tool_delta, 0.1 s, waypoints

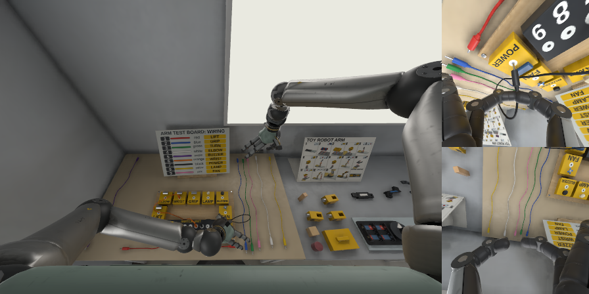R 214 557 462, 0 100 0, -97 0 -25, 16, tips 0 -18 129, 23 103 129, 0 16 130, -23 103 129. L 38 760 182, 31 85 43, -68 -12 73, 0, tips 0 8 128, 23 -103 129, 0 -4 130, -23 -103 129. Base. Head 0 49. Camera 844, 0 75 66, 100 0 0

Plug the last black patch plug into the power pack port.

R500500500500500501501t500500500i500500500m500500500r500500500 L499499507500500501500t500486490i500498498m500523481r500498498 B500500500 E501500
